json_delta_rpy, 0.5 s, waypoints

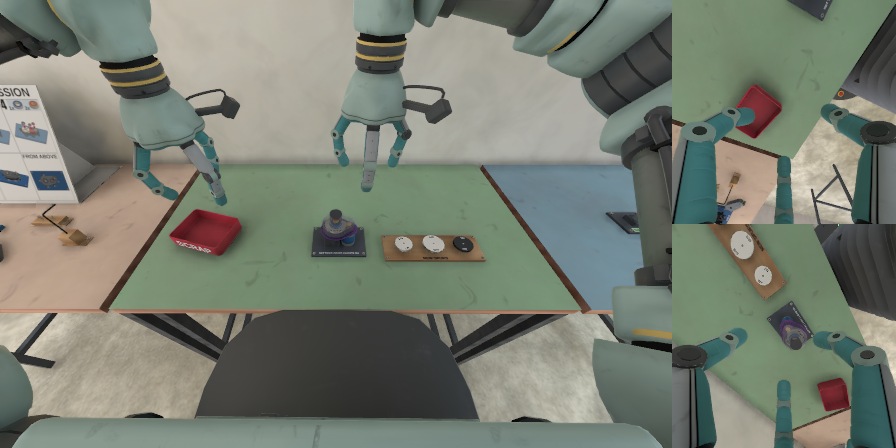R 443 -50 224, -1 0 -100, -43 90 0, 81, tips 0 -54 147, 40 23 147, -40 23 147. L 412 241 207, 0 0 -100, -58 -82 0, 81, tips 0 55 147, 39 -23 146, -39 -23 146. Base. Head 0 48. Camera 104 2 454, 66 0 -75, 1 -100 0

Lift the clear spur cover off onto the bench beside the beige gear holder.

{"right": {"position": {"x": 2.5, "y": 42.7, "z": -53.5}, "rotation": {"roll": 0.0, "pitch": -0.1, "yaw": 23.1}, "grip": 0.34, "thumb": {"thumb_x": 0.0, "thumb_y": 19.9, "thumb_z": 0.0}, "index": {"index_x": -13.9, "index_y": -7.7, "index_z": 0.0}, "middle": {"middle_x": 13.9, "middle_y": -7.7, "middle_z": 0.0}}, "left": {"position": {"x": 14.4, "y": 9.1, "z": -37.6}, "rotation": {"roll": 0.2, "pitch": 0.0, "yaw": -26.3}, "grip": 0.28, "thumb": {"thumb_x": 0.0, "thumb_y": -20.6, "thumb_z": -11.5}, "index": {"index_x": -19.3, "index_y": 10.6, "index_z": -13.7}, "middle": {"middle_x": 19.3, "middle_y": 11.1, "middle_z": -13.7}}}
